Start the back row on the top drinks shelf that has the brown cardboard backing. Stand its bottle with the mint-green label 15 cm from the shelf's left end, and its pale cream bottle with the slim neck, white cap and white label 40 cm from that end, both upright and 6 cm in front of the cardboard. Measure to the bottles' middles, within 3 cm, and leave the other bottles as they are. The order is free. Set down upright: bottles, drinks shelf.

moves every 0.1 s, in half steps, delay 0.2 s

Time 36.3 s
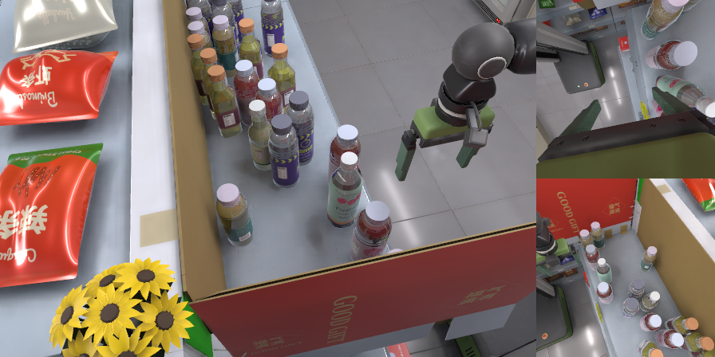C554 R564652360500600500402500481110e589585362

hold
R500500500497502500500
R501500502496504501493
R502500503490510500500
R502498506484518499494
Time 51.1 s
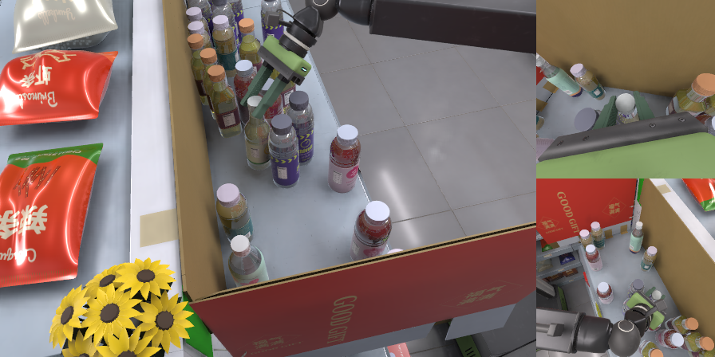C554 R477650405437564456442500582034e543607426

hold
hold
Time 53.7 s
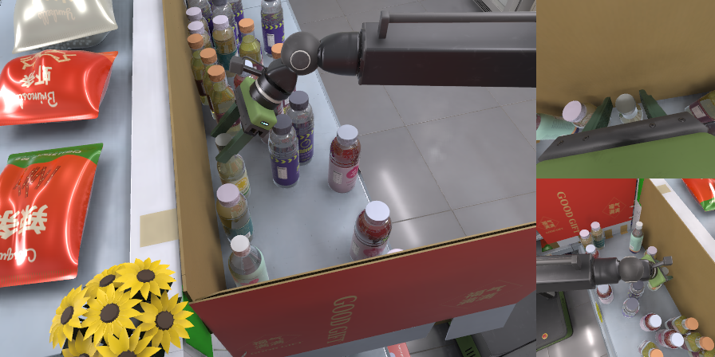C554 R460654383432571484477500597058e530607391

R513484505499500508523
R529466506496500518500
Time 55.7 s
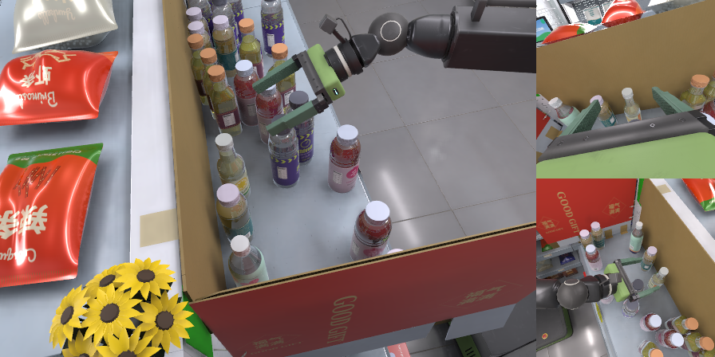C554 R485634389411541479477500597110e569607398

hold
hold
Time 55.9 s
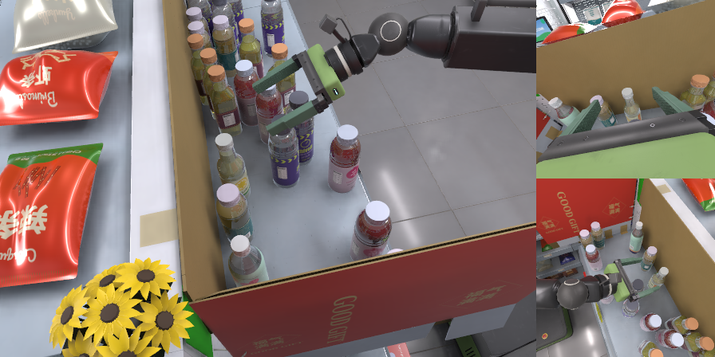C554 R485634389411541479477500597110e569607398

done
